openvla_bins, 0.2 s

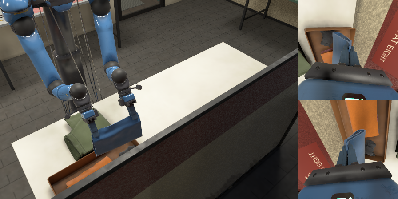R -256 167 1217, 33 93 17, -41 -2 91, 7. L -77 90 1300, 33 93 18, 41 3 -91, 7. Base. Camera 1246, 0 -72 -69

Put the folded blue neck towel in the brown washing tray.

128 128 128 128 128 128 12 128 128 128 128 128 128 13 130 93 126
